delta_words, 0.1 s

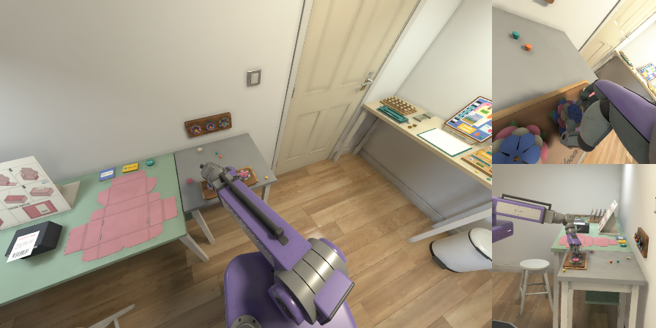R -96 780 530, 0 100 -1, 66 0 75, 12, tips 17 25 104, 17 69 105, 7 35 84, -9 31 76, -18 32 69. Base. Camera 816, 0 77 64, 100 0 0

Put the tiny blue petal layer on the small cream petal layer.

R down 2 near 1 close 1t500500500i500499499m500500500r500500499l501500501 B500500500
